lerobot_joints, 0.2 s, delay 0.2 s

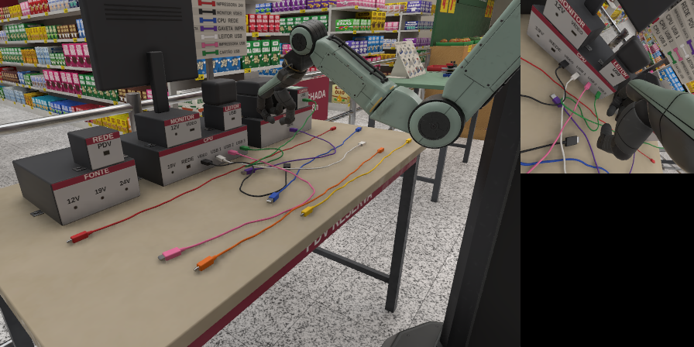R joints 82 24 102 -16 -91 1, 111 -611 129, -22 2 -98, -5 -100 -1, 8, tips 22 37 128, 24 77 131, 8 52 89, -13 49 80. Torso joints 653. Base. Camera 879 -17 365, -70 -61 -37, -65 76 -3
{"j1.pos": 82.1, "j2.pos": 23.6, "j3.pos": 102.2, "j4.pos": -16.5, "j5.pos": -90.8, "j6.pos": 1.2, "grip.pos": 7, "thumb_x.pos": 22.0, "thumb_y.pos": 37.0, "thumb_z.pos": 128.5, "index_x.pos": 23.7, "index_y.pos": 76.7, "index_z.pos": 130.9, "middle_x.pos": 7.7, "middle_y.pos": 52.2, "middle_z.pos": 89.2, "ring_x.pos": -13.5, "ring_y.pos": 48.7, "ring_z.pos": 79.7, "t1.pos": 653.2, "forward.pos": 0.0, "left.pos": 0.0, "turn_left.pos": 0.0}

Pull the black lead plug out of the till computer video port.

{"j1.pos": 81.9, "j2.pos": 23.6, "j3.pos": 102.1, "j4.pos": -16.7, "j5.pos": -90.8, "j6.pos": 1.3, "grip.pos": 7, "thumb_x.pos": 22.0, "thumb_y.pos": 36.0, "thumb_z.pos": 128.5, "index_x.pos": 23.6, "index_y.pos": 76.0, "index_z.pos": 131.3, "middle_x.pos": 7.7, "middle_y.pos": 52.2, "middle_z.pos": 89.3, "ring_x.pos": -13.5, "ring_y.pos": 48.7, "ring_z.pos": 79.3, "t1.pos": 653.2, "forward.pos": 44.2, "left.pos": 0.0, "turn_left.pos": 0.2}
